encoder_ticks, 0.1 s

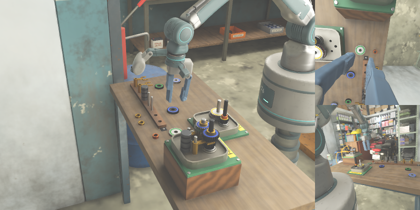R joints -23 45 76 -2 54 114, 658 258 970, 8 0 -100, 100 0 8, 34. Torso joints 196. Base. Camera 846 1301 1567, -11 -85 -51, -99 13 0
1787,2560,2916,2024,2664,3350,34,196,0,0,2048

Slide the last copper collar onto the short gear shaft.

1804,2660,2766,2024,2708,3376,34,196,0,0,2048
